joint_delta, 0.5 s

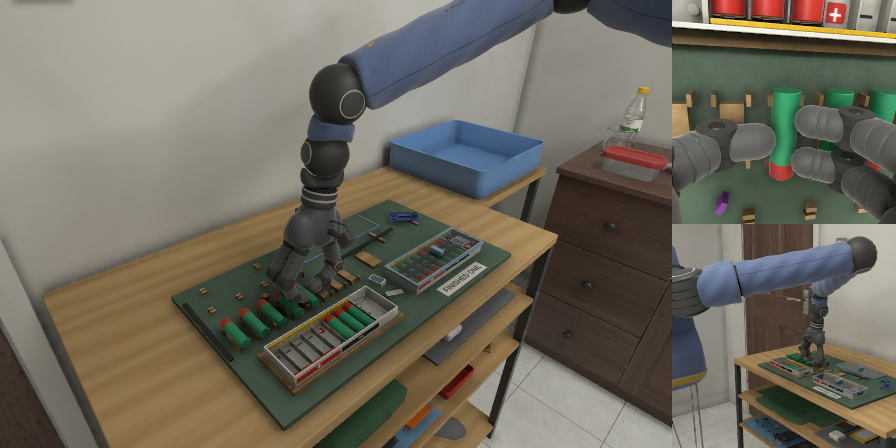R joints 104 31 -119 105 -55 9 77, 748 -71 29, 0 20 -98, 4 98 20, 11, tips 0 -17 159, 15 16 161, -15 16 161. Torso joints 638. Base. Camera 288 308 520, 61 -61 -50, -70 -71 1

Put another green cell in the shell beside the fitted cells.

R501500500500499501500489t500504497i500496497m500496497 B500500500
